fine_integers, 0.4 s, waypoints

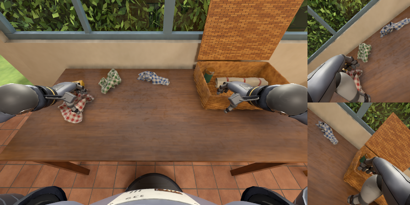R 435 -294 207, 17 0 -98, 98 4 17, 76, tips 15 2 124, 21 90 125, 4 96 125, -12 95 121, -28 97 106. L 437 313 202, 16 0 -99, -99 -2 -16, 81, tips 16 1 124, 21 -94 125, 4 -96 125, -13 -96 122, -27 -91 109. Base. Head 0 52. Camera 125 0 592, 62 0 -79, 0 -100 0
43547,-29394,20741,20908,21680,1877,7589,1501,213,12442,2063,9009,12519,383,9595,12536,-1237,9540,12117,-2817,9704,10616,43669,31277,20192,-21589,21183,-1682,8128,1562,124,12428,2091,-9422,12548,429,-9585,12531,-1265,-9593,12185,-2718,-9067,10864,0,0,0,11,9070

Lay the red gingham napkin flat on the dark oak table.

42556,-27889,19820,19998,22587,1949,6109,1517,891,12449,2062,8414,12517,386,8482,12540,-1236,8598,12120,-2734,8724,10941,44050,35345,16792,-22379,20929,-1234,6304,1538,-981,12428,2087,-8547,12549,432,-8697,12534,-1262,-8846,12191,-2739,-8705,10919,31,0,2,-29,9068
